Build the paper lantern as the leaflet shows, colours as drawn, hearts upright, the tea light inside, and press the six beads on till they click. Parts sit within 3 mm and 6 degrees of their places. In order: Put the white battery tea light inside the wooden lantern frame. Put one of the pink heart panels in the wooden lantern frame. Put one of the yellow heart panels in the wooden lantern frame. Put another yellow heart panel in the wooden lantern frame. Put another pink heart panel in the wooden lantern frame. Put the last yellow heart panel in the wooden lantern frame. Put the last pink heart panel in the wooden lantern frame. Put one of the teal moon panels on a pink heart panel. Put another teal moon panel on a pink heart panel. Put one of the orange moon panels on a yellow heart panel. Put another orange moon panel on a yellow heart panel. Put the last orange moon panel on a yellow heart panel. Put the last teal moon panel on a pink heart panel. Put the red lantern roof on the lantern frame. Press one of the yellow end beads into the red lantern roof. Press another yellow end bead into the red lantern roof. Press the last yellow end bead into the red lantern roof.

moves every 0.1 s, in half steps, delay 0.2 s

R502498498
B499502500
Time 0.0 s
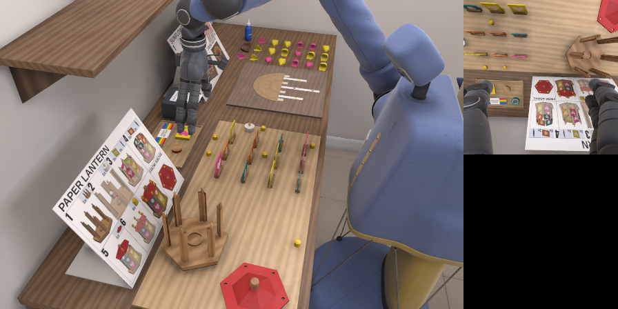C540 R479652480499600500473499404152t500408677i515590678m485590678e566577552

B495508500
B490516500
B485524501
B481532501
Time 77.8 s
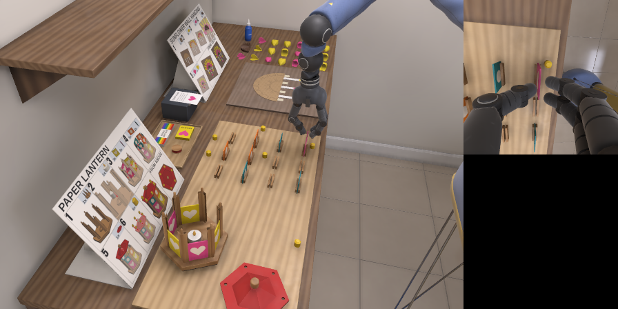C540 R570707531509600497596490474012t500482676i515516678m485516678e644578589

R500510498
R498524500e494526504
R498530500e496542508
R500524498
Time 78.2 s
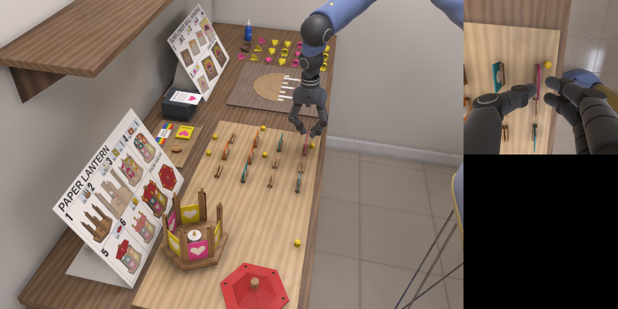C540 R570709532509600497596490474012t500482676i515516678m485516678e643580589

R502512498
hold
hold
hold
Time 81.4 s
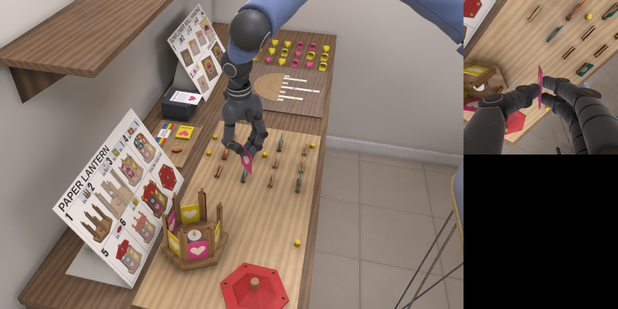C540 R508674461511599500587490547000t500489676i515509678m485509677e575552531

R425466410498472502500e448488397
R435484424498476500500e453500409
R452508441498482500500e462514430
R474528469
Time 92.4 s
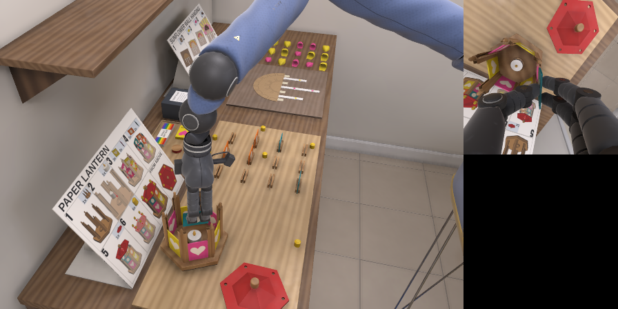C540 R481680411494599490522492403000t500489676i515509678m485510677e554568502

R500524498502502500500
R502526498
R504518498
R506510498500500502500
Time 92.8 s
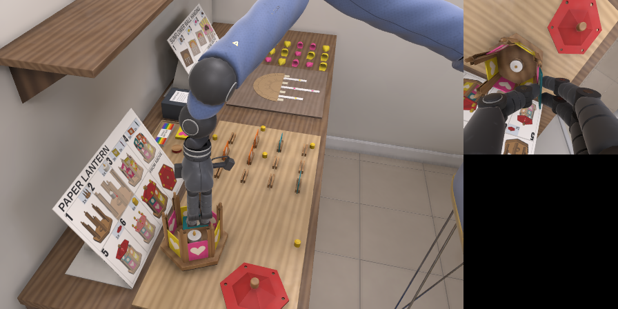C540 R481684411494599491521492403000t500489676i515509678m485510677e553570501

R506504498
R502506498500500498500
R500514496502500494500
R496524496502500492500
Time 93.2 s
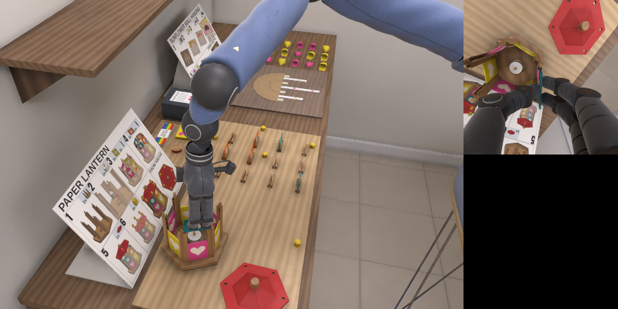C540 R482686412494599491521492403000t500489676i515509678m485510677e552572502

R496532496502500492500e484522473
R498534496502500494500e487520477
R500532498
R500524498
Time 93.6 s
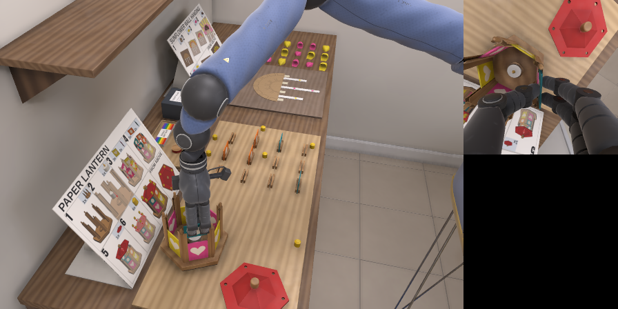C540 R481693411500600492521492402000t500489676i515509678m485509678e550575497

R500516498
hold
R502500496
hold
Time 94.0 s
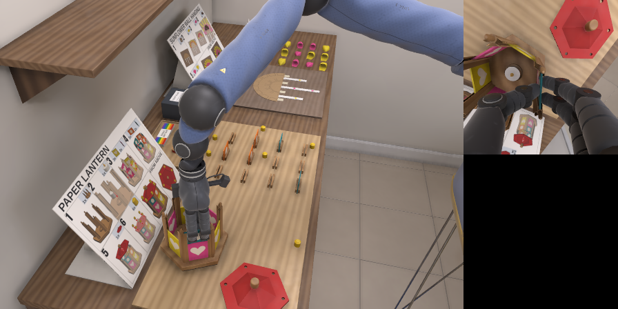C540 R481697411500600492521492402000t500489676i515509678m485509678e549578497

hold
Rt500509496i500493497m500493497
Rt500503499i500498499m500498499
R500498498t500499500i500501500m500501500
Rt500498500i500502500m500502500
Rt500497500i500503500m500503500
Rt500496500i500504500m500504500
hold
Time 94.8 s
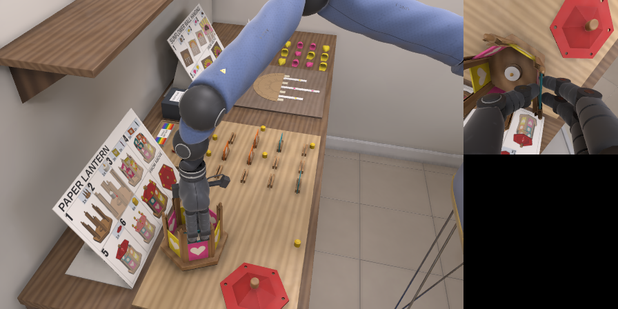C540 R480697411500600492521492402003t500486676i515511678m485512678e549578497

Ri500503500m500503500
R502494498t500499500i500503500m500502500
R502476498t500499500
R502454498
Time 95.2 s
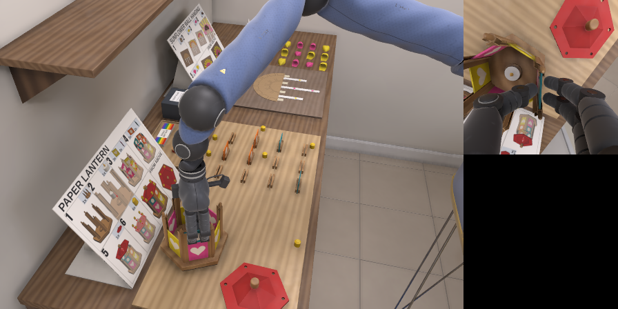C540 R480697411500600492521492402010t500483676i515515678m485515678e549578497

R502426498
R506410500502498498500
R517422513502494498500e518452507
R534450528502488500500e524462529
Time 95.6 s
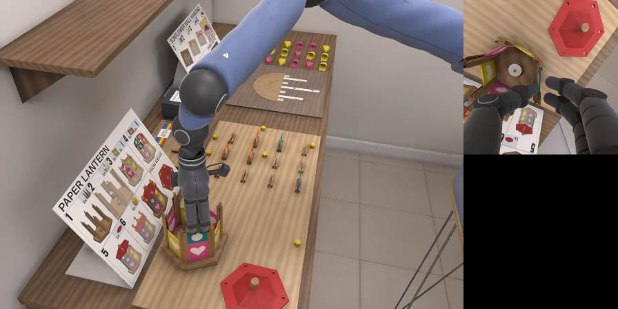C540 R481683411500600492521492403011t500483676i515516678m485516678e552570497

R557486551500478500500e529478558
R576516570500470498500
R585530579502466498500
R589536579502464498500
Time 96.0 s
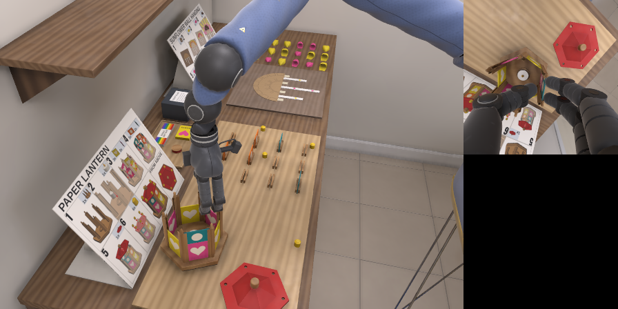C540 R492679422501600493536493407011t500483676i515517678m485516678e559563510

R589536577502464498500e543504582
R589536579502464498500e547504579
R587534579500466498500e549506577
R587536579500466498500e551510577
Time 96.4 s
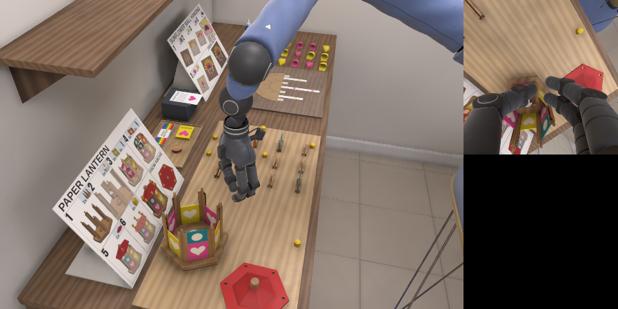C540 R510687440503600495559494420011t500483676i515517678m485516678e568564528

R589536581500464498500e555508575
R589536579502464498500e554514573
R587534577502466498500e556516571
R587534577500466498500e560518569
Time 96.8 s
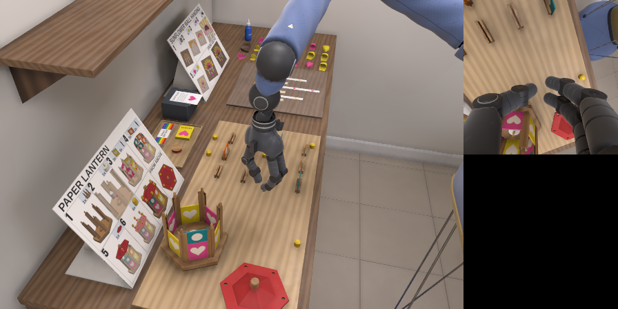C540 R529696458504600496578494438011t500483676i515517678m485516678e580565545

R587536579500464498500e566516570
R585536577500466498500
R580536569500468496500
R568536560502474498500
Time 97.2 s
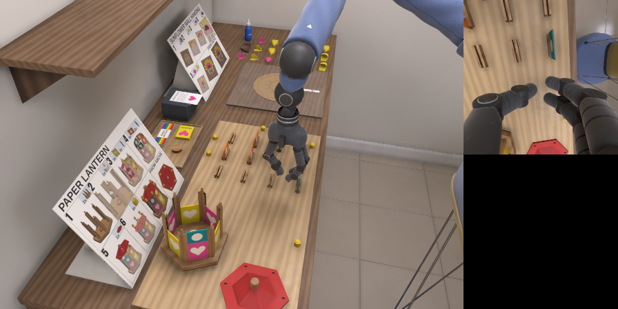C540 R548704476506600497592493461011t500483676i515517678m485516678e594569560

R544536537502484498500
R519534513502492498500e507536520
R504520500e496530508
R502504498e502514508
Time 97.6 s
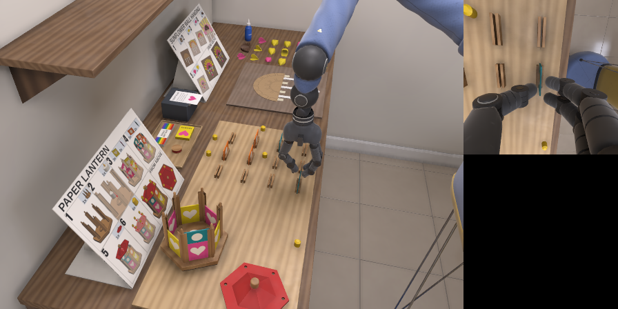C540 R557712485507600498596492474011t500483676i515517678m485516678e601575568

Re502504502
hold
hold
hold
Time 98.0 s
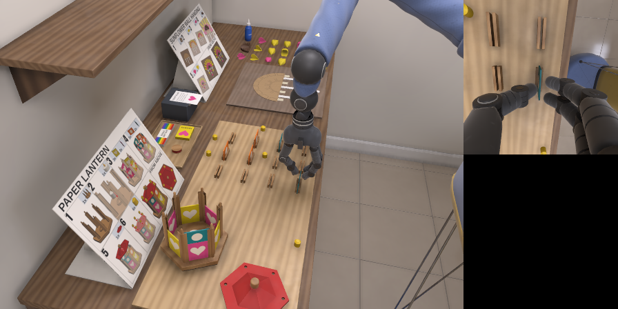C540 R558713486508600498596492474011t500483676i515517678m485516678e601577568

R500512496
R500526496
R502532498
R502528498498500502500
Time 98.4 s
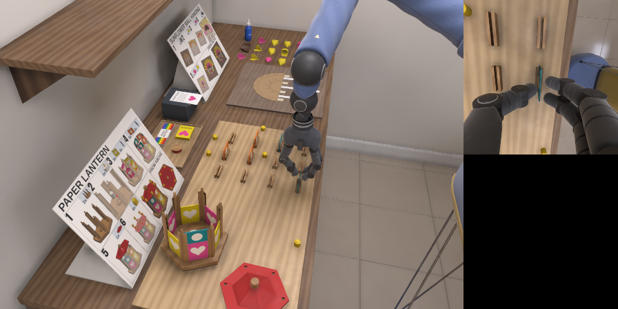C540 R557716485508600498596492474011t500483676i515517678m485516678e599579568

R502516498
hold
hold
hold
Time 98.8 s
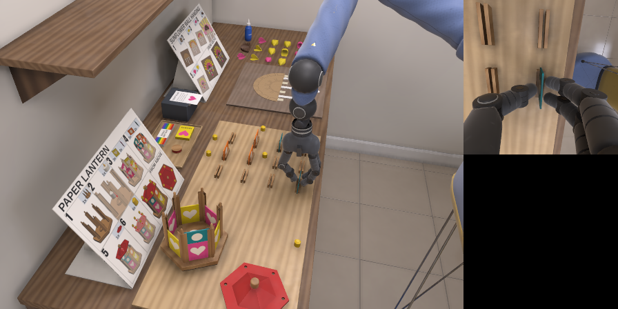C540 R557720485507600497596492474011t500483676i515517678m485516678e599582569

hold
Rt500504500i500496500m500496500
hold
Ri500496500m500496500
Rt500504500i500495500m500495500
Rt500504500
